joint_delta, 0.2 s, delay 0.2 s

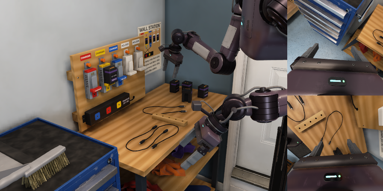R joints 16 -5 61 101 -69 -99 -33, 419 -469 239, 20 -12 -97, 60 -76 22, 80. L joints -46 1 20 133 -27 -42 19, 365 307 223, 65 -1 -76, 1 -100 1, 110. Torso joints 944. Base. Camera 406 1062 719, 10 -92 -37, -100 -9 -3

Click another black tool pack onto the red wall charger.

R502574535449517453289500 L500500500499501501499500 T501 B500500500
